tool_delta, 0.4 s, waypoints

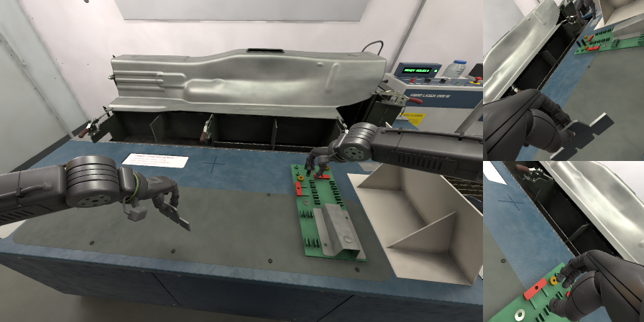R 243 417 442, -1 100 -1, -20 1 98, 24, tips 13 21 104, 20 58 105, 5 58 105, -8 34 55, -18 33 50. L -184 396 286, 1 100 0, -50 0 -87, 0, tips 12 -32 104, 19 -44 106, 5 -45 105, -8 -36 47, -18 -35 43. Base. Head 0 40. Camera 1333, 0 65 76, 100 0 0

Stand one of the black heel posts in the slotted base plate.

R425621535498499532499t500500500m500500500r500500500l500500499 L500500500t502484493i498510495m500507497r500500500l500500500 B500500500 E501500
